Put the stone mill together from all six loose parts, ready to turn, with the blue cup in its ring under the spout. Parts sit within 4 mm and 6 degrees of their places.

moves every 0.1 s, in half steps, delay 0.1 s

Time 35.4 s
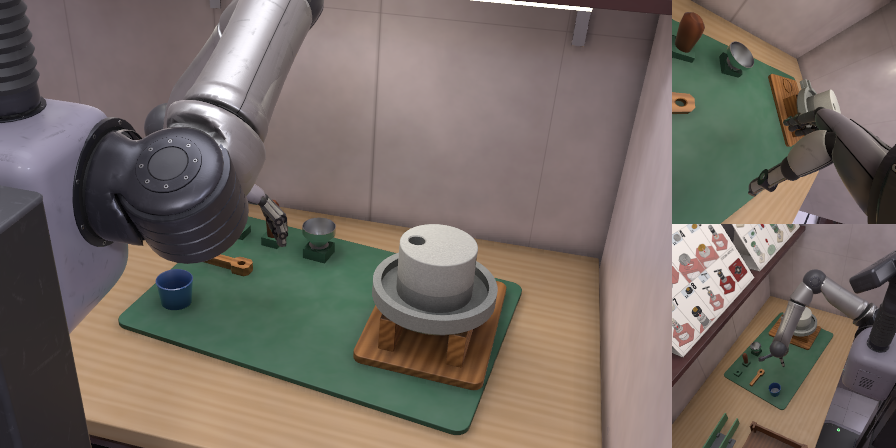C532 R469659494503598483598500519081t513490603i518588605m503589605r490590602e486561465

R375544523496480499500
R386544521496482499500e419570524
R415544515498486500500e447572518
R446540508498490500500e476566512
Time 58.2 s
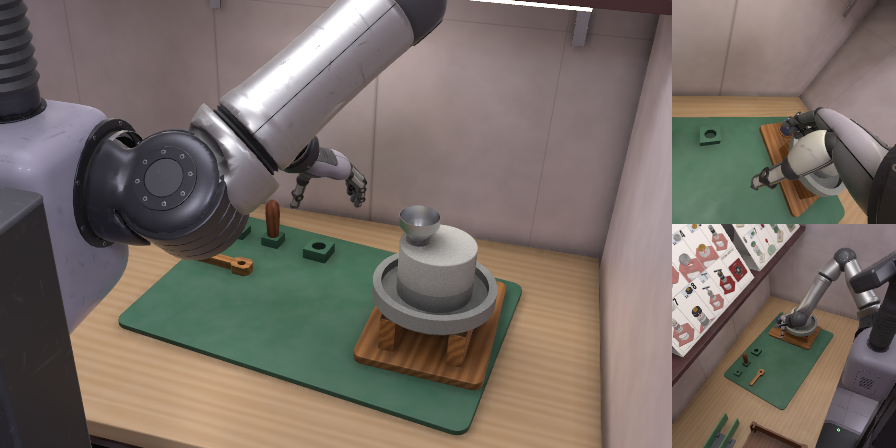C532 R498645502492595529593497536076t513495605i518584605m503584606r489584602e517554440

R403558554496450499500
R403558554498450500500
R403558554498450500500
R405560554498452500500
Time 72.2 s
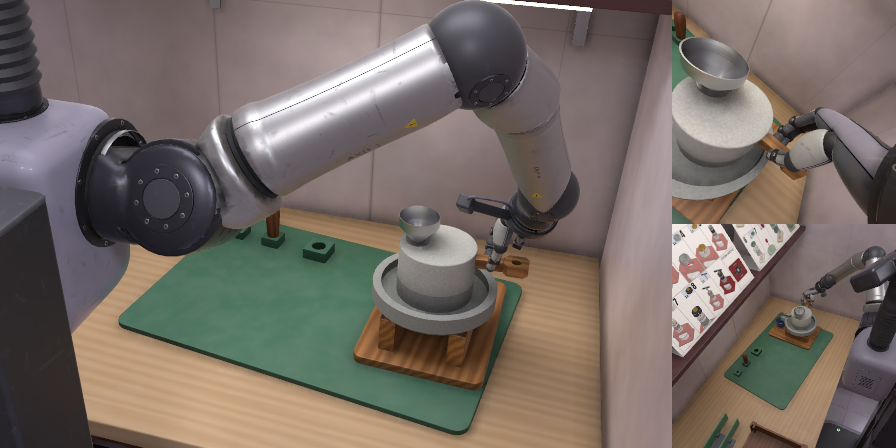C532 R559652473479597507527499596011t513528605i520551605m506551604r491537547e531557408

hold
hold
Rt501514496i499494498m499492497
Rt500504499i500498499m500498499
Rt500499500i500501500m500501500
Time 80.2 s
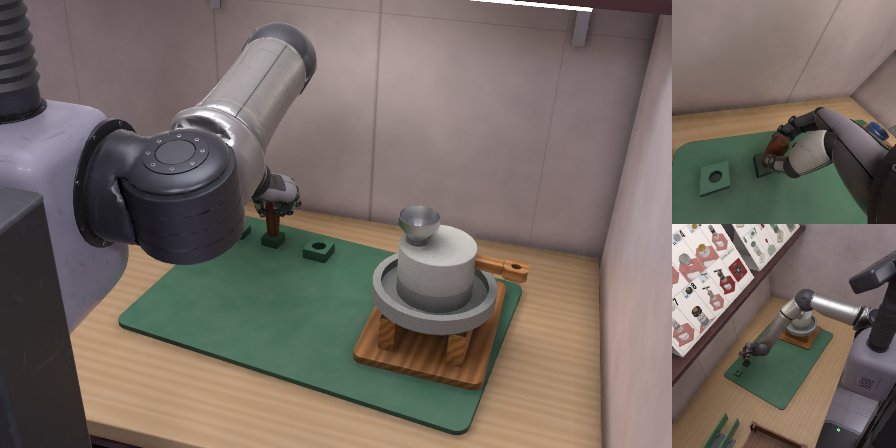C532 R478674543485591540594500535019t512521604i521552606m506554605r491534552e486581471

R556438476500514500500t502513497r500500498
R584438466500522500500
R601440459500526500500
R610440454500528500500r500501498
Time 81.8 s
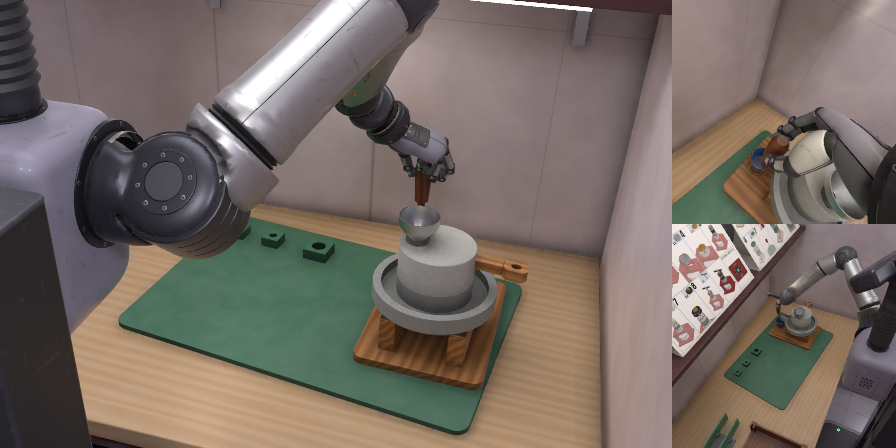C532 R540636507509590542597500478019t512521604i521552606m506554605r491536547e517550436

R573452396498530500500
R573452396500530498500
R575456396500532498500e520492408
R577460396498532500500
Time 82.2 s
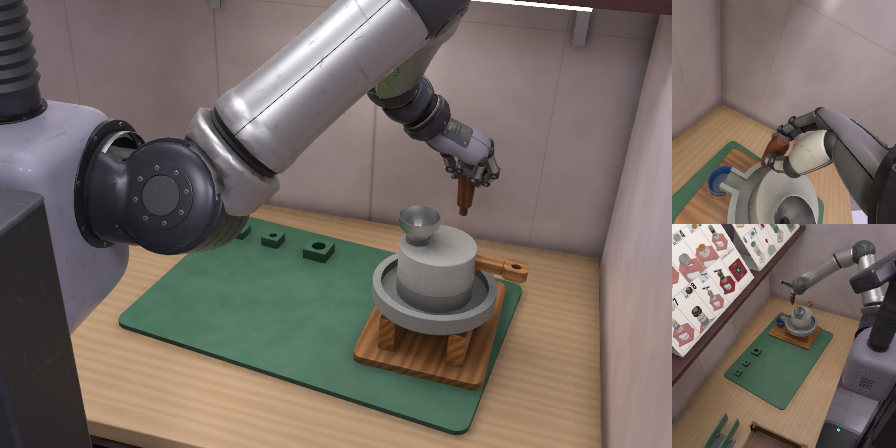C532 R553628490516591539592500461019t512521604i521552606m506554605r491536547e521546420

R567486407498534500500
R554524427498534500500
R534554453500530498500
R516564476500522500500
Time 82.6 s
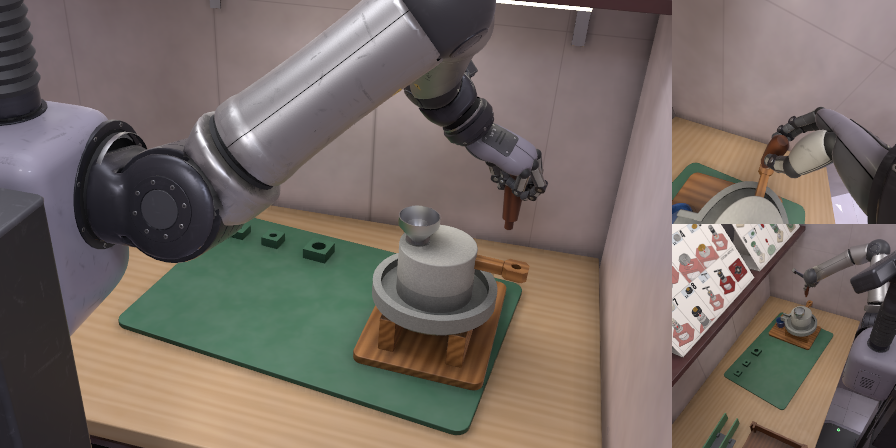C532 R565625473523591535583500444019t512521604i521552606m506554605r491536547e523546409

R505552491
hold
hold
hold
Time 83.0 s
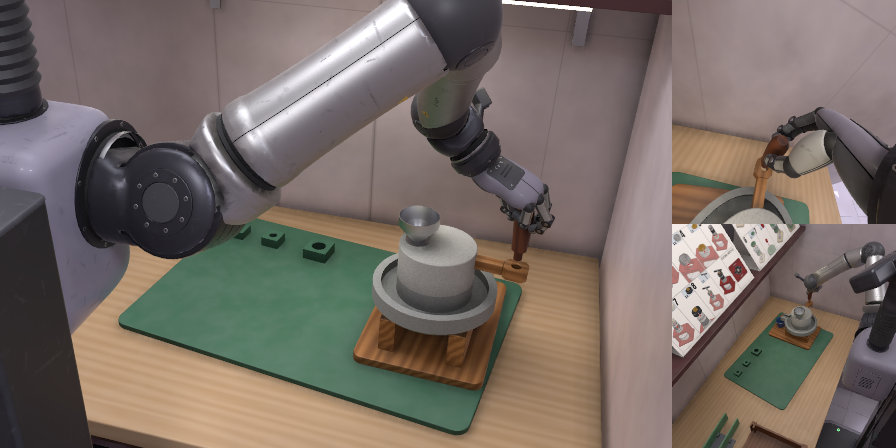C532 R567634470526591533577500437019t512521604i521552606m506554605r491536547e526550412

hold
hold
R498502500
R498506498
R496510497
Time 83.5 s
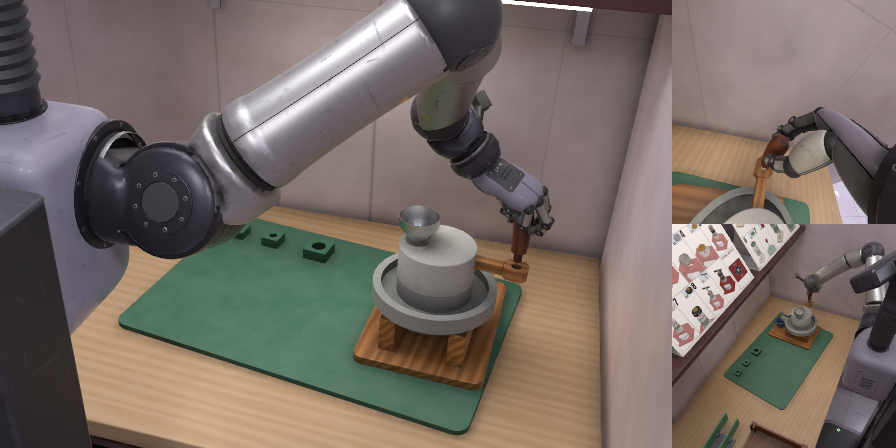C532 R567634470526591533577500437019t512521604i521552606m506554605r491536547e526550412

R496512497
R496512497
R498512500
R498514500
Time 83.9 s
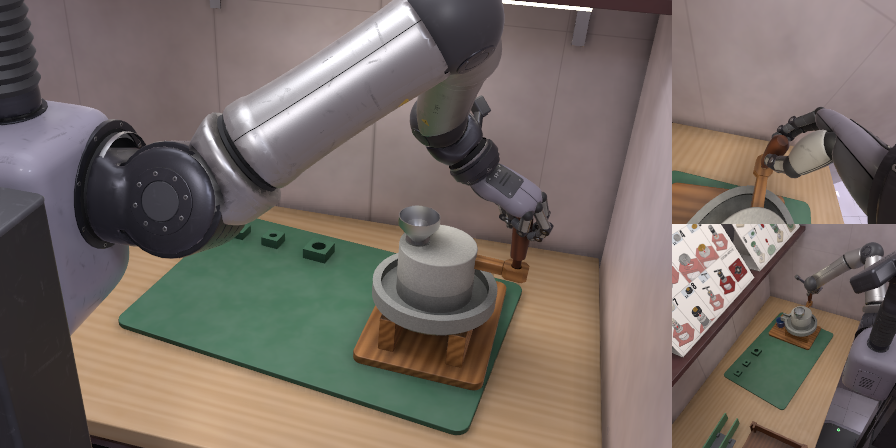C532 R567637470526591533577500437019t512521604i521552606m506554605r491536547e526551413

R498514500
R498514500
R498512500
R498510500
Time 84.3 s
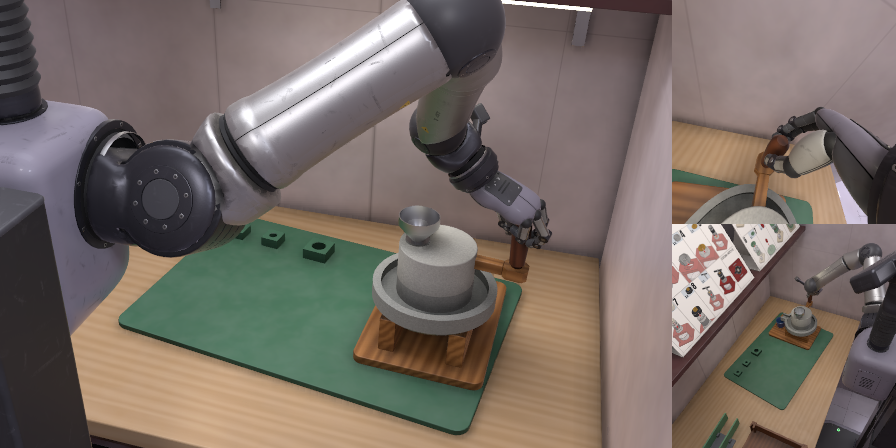C532 R567639470526591533577501437019t512521604i521552606m506554605r491536547e527552414

Rt503513497
hold
hold
R498502502498500500500t501507499i499496499m499497499
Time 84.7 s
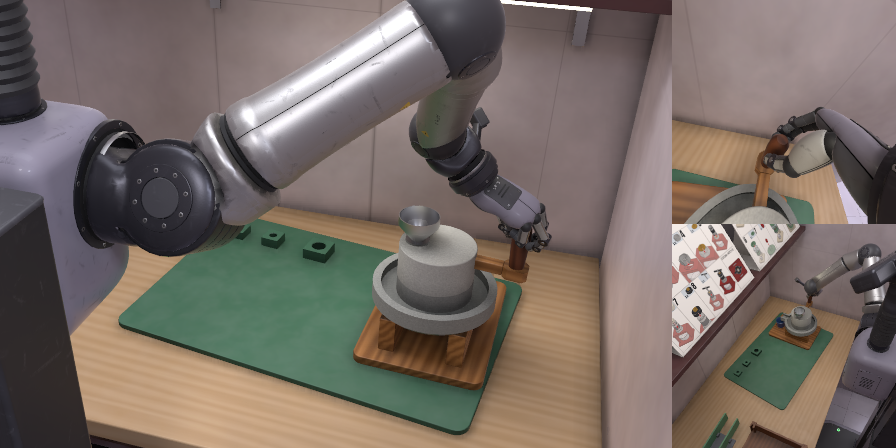C532 R567640470527591533577500437019t514521604i521552606m506554605r491536547e527553414

Rt499501500i500499500m500499500
Rt499499500i500501500m500502500
Rt499497500i500503500m501503500
Rt500496500i500504500m500504500
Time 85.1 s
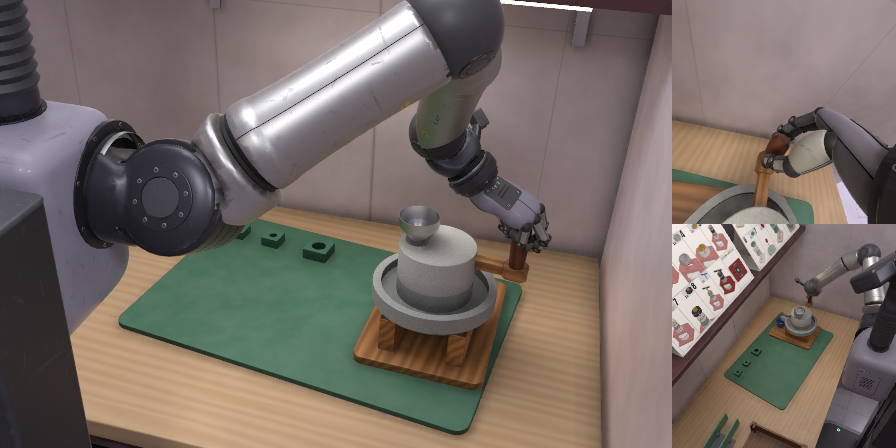C532 R567641470527591532577500437021t514520605i521553606m506555605r491536547e527553415

Rt500494500i500510500m500507500r500499502
Rt500492500i499513499m500510500r500499504
Rt499495500i499510499m500508500r500499504
Rr500499505
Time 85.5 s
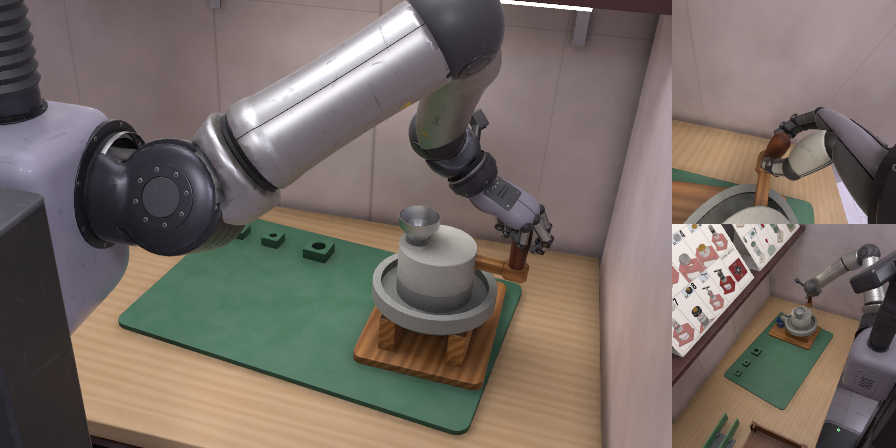C532 R567641470527591532577500437033t513515605i521560606m506561605r491535548e527553415

Rr500499504
Rr500499504
hold
R493492495
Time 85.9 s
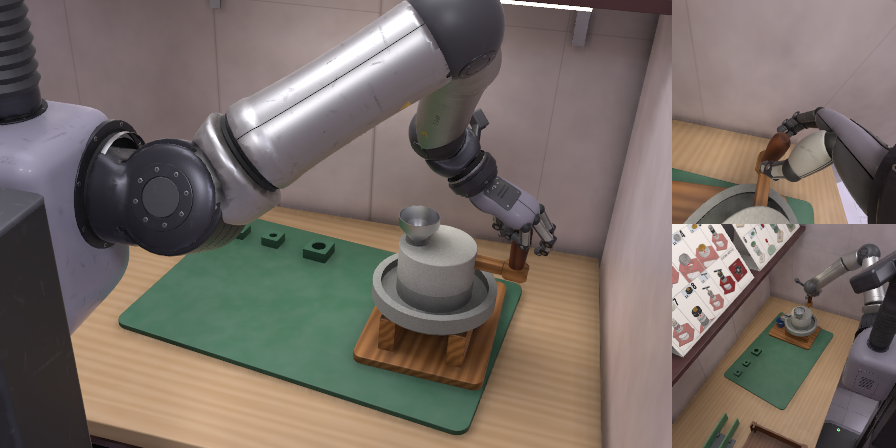C532 R567641470527591532577500437043t513511605i520567605m506567605r491534554e527553415

R486478484
R474456474
R460432468
R453416466
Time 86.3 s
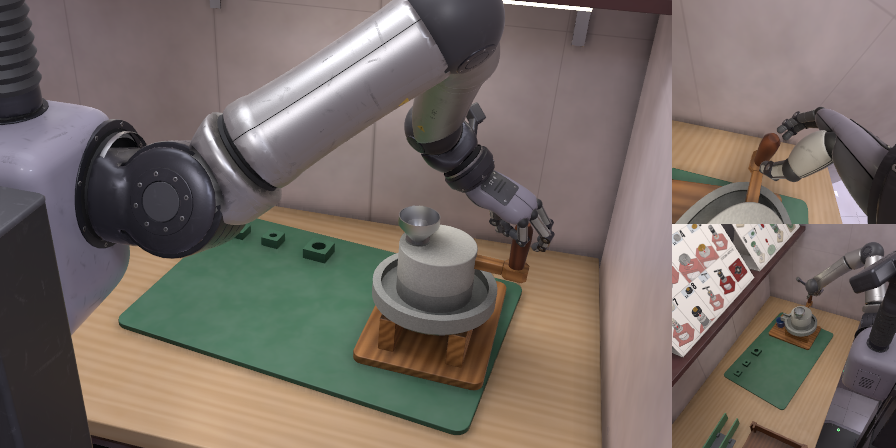C532 R565637467527591532577500437044t512511605i520568605m506567605r491534555e526550412

R450412470e427414477
R455418475e382390516
R464434482e368398540
R473452490e389428540
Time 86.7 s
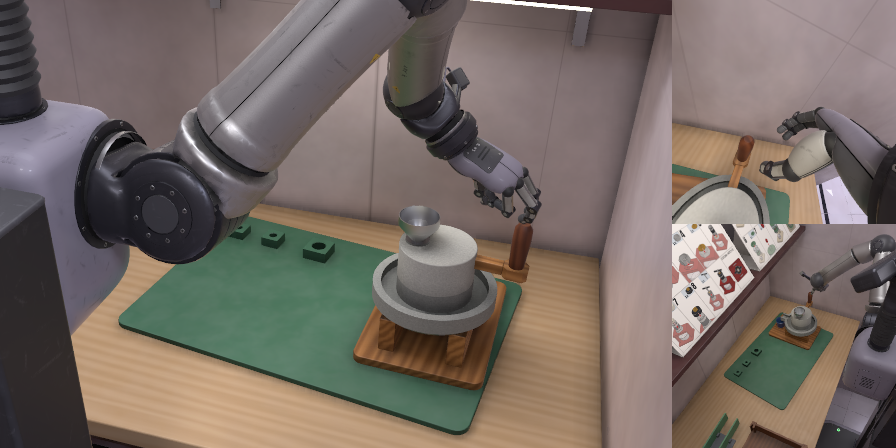C532 R557623462527591533578500437044t512511605i520568605m506567605r491534555e515537408

R484474496e434464524
R494488497500500500500
hold
hold
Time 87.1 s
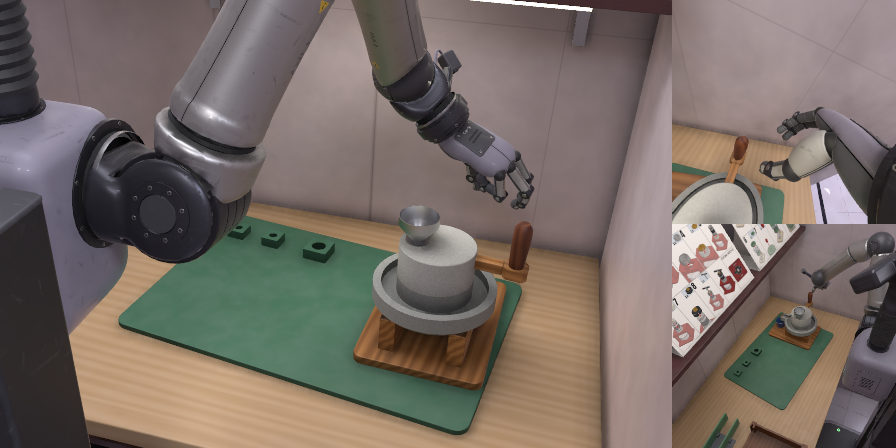C532 R555618461527591532577500437044t512511605i520568605m506567605r491534555e501528413

hold
hold
hold
hold
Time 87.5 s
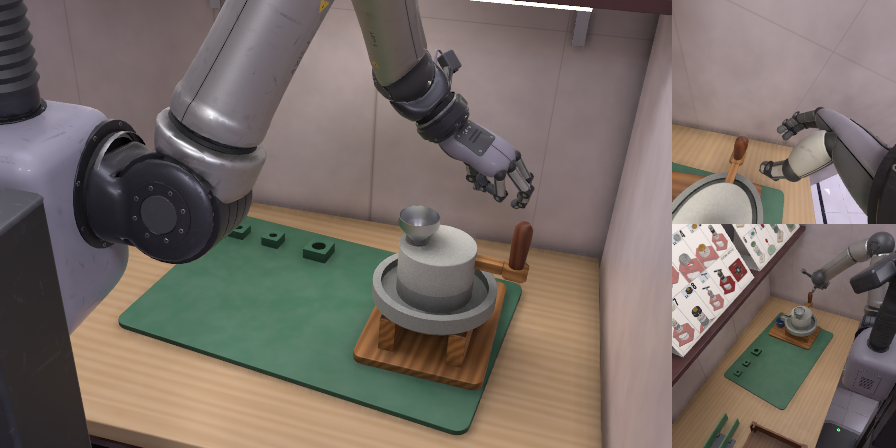C532 R555618462527591532577500437044t512511605i520568605m506567605r491534555e501528413

hold
hold
hold
hold
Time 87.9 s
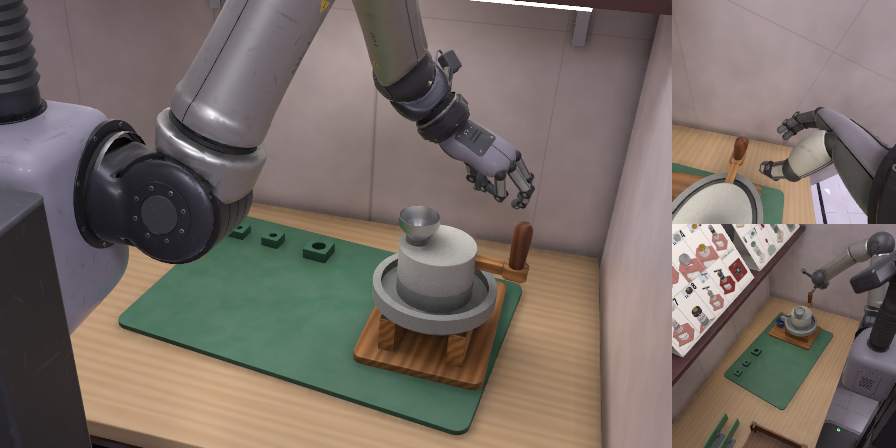C532 R555618461527591532577500437044t512511605i520568605m506567605r491534555e501528413

hold
hold
hold
hold
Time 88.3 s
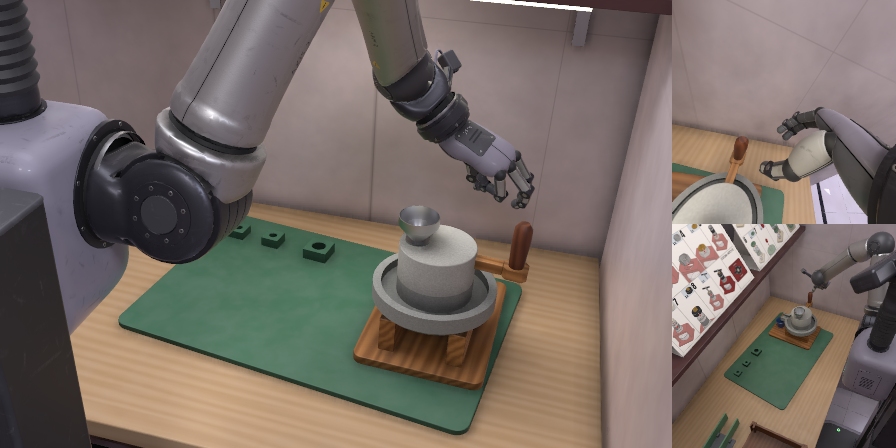C532 R555618462527591532577500437044t512511605i520568605m506567605r491534555e501528413

done
